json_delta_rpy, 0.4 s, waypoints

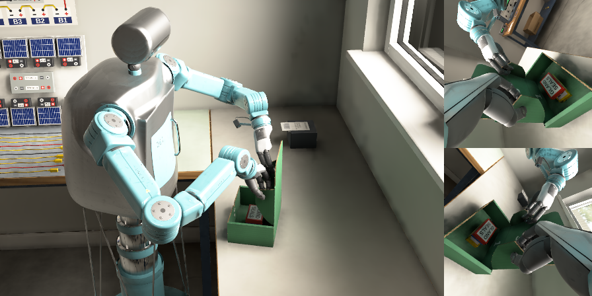R 464 -73 978, 34 1 -94, 13 99 6, 3, tips 16 42 119, 21 57 122, 4 63 123. L 460 93 977, 34 0 -94, -16 99 -5, 13, tips 17 -37 120, 21 -62 123, 4 -69 124. Base. Camera 659 -1433 1898, -20 85 -48, 98 22 -2

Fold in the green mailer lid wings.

{"right": {"position": {"x": -0.6, "y": -3.5, "z": -1.2}, "rotation": {"roll": 0.0, "pitch": 1.4, "yaw": -0.1}, "grip": 0.00, "thumb": {"thumb_x": 1.9, "thumb_y": 17.5, "thumb_z": -6.6}, "index": {"index_x": -0.8, "index_y": -14.4, "index_z": -4.3}, "middle": {"middle_x": 0.0, "middle_y": -10.8, "middle_z": -2.2}}, "left": {"position": {"x": -0.7, "y": 3.8, "z": -0.3}, "rotation": {"roll": 0.0, "pitch": 1.2, "yaw": 0.0}, "grip": 0.00, "thumb": {"thumb_x": 1.0, "thumb_y": -16.0, "thumb_z": -6.0}, "index": {"index_x": -0.8, "index_y": 13.4, "index_z": -3.9}, "middle": {"middle_x": 0.0, "middle_y": 13.3, "middle_z": -2.8}}}
